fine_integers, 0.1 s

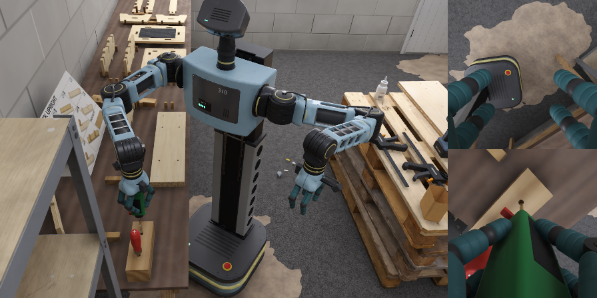R 540 -9 221, -1 0 -100, -99 16 1, 18, tips 20 -17 129, 19 17 130, -19 17 130, -19 -18 130. L 289 435 280, 0 0 -100, 99 -14 0, 54, tips 19 35 131, 19 -35 131, -19 -35 131, -19 35 131. Base. Camera 1072 587 1105, -67 -37 -65, -52 85 5
53951,-854,22100,20297,-23953,-113,1762,1965,-1652,12940,1857,1731,13013,-1857,1736,13036,-1857,-1753,13028,28925,43488,28022,23701,20589,0,5427,1857,3536,13143,1857,-3511,13132,-1857,-3507,13138,-1857,3541,13129,0,0,0

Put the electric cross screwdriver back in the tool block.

54007,-1015,20740,20287,-23951,-86,267,1832,906,11567,1857,-2099,10502,-1757,-2155,10536,-1757,2154,10523,28893,43524,28015,23694,20588,16,5462,1857,3549,13167,1857,-3543,13135,-1857,-3580,13163,-1857,3572,13132,-8,-14,0
